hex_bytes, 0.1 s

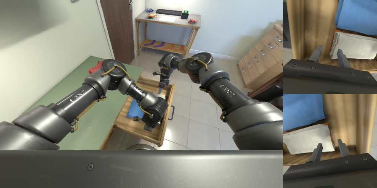R 161 640 494, -10 98 -18, 33 20 92, 50. L 58 641 212, 5 98 21, 34 -22 92, 50. Base. Head 0 54. Camera 1383, 0 81 58, 100 0 0

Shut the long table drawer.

8008008008008008008A97FE7FF7F58008008008B0800800800800800
